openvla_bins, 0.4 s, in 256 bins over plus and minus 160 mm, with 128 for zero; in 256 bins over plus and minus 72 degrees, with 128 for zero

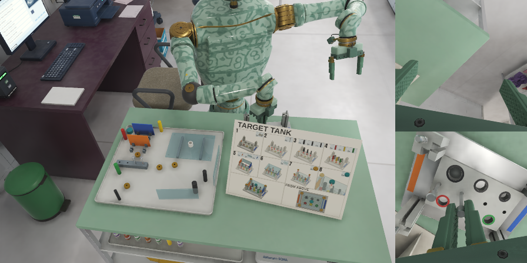R 275 -34 1326, 8 70 71, 80 -47 36, 11. L 614 -239 1287, 15 90 41, 97 -21 9, 110. Base. Camera 1056, -8 -68 -73

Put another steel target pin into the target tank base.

128 131 131 128 128 128 0 128 128 128 128 128 128 255 128 128 128
